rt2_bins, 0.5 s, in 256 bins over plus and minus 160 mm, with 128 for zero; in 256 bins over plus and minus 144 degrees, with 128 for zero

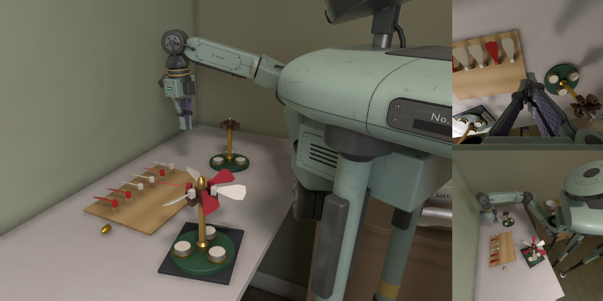R 737 -8 1026, -6 -3 -100, 21 -98 2, 0. Base. Camera -108 551 1362, 70 -60 -39, -65 -76 1

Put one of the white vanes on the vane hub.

0 133 161 80 128 127 135 215 128 128 128
